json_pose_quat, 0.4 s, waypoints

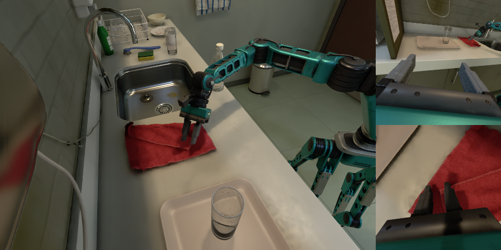R 295 -691 58, 58 -11 -81, -18 -98 0, 27. L 431 115 179, 30 -95 -11, -95 -30 -5, 94. Camera 748 -523 592, -68 -25 -69, -30 95 -5
{"right": {"position": [0.295, -0.691, 0.058], "rotation": [0.028, 0.947, -0.084, 0.307], "gripper": 0.027}, "left": {"position": [0.431, 0.115, 0.179], "rotation": [0.381, 0.591, -0.455, 0.546], "gripper": 0.094}}

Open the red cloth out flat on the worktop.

{"right": {"position": [0.292, -0.695, 0.020], "rotation": [0.007, 0.948, -0.071, 0.311]}}
